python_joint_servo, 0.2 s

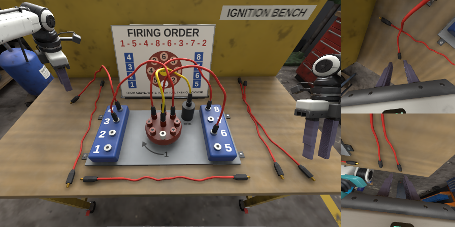R joints 104 60 -125 81 111 -108 15, 326 -446 82, -64 -1 -77, 2 -100 0, 38. L joints 100 29 -121 35 101 -82 -43, 632 453 107, 2 25 -97, -72 -66 -19, 39. Torso joints 376. Base. Head 0 50. Camera 147 0 491, 64 0 -77, 0 -100 0
right.servo_j([1.823, 1.053, -2.176, 1.410, 1.942, -1.891, 0.264])
right.gripper.move(0.038)
left.servo_j([1.740, 0.512, -2.107, 0.612, 1.768, -1.431, -0.745])
left.gripper.move(0.039)
torso.move(0.376)
base.move(0.000, 0.000, 0.000)
head.move(0.000, 0.874)

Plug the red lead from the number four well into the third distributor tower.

right.servo_j([1.823, 1.053, -2.176, 1.409, 1.942, -1.891, 0.264])
left.servo_j([1.720, 0.512, -2.105, 0.615, 1.756, -1.409, -0.729])
